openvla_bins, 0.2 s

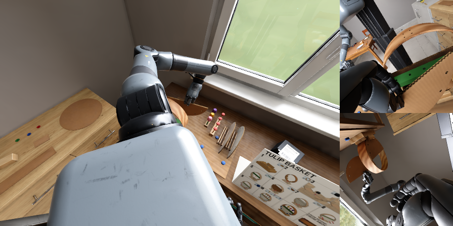R 260 373 460, 38 -92 8, -91 -36 20, 17, tips 17 30 123, 25 64 125, 6 64 124, -13 40 66. L 113 -73 743, -13 59 79, 35 -72 60, 1, tips 17 -39 124, 24 -57 124, 6 -56 124, -14 -43 57. Base. Head 70 55. Camera 816, 0 -58 -81

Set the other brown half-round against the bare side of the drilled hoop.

128 128 128 128 128 128 47 128 128 128 128 128 128 128 128 128 128 128 128 91 131 141 119 149 142 0 128 128 128 128 128 128 128 128 128 128 128 128 128 128 128 128 128
